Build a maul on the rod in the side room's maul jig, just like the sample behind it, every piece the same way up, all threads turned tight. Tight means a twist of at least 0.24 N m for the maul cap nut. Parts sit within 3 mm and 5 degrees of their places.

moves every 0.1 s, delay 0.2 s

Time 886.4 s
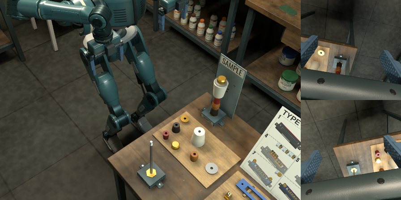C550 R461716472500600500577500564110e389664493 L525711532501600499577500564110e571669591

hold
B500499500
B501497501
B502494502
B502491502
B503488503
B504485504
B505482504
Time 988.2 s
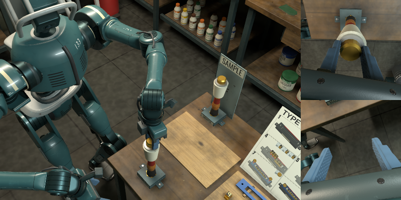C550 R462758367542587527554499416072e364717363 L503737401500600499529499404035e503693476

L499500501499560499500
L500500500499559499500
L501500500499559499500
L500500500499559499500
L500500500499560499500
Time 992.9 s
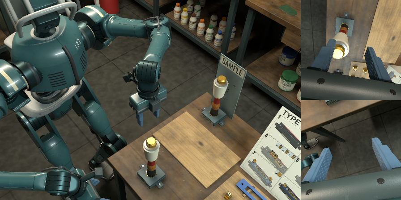C550 R462758367542587527554499416072e364717363 L499720420501600498581501558053e512683495

L495496522e505496518
L498499511e503499508
L499500504
hold
hold
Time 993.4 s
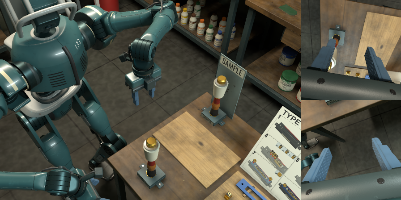C550 R462758367542587527554499416072e364717363 L496717432500600498581501558053e515680505

hold
hold
hold
hold
hold
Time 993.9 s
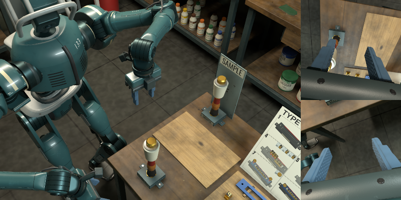C550 R462758367542587527554499416072e364717363 L496717432500600499581501558053e515680504

hold
hold
hold
hold
hold
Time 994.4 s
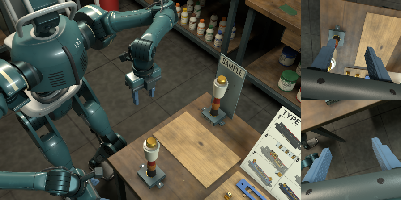C550 R462758367542587527554499416072e364717363 L496717432500600499581501558053e515680504

done
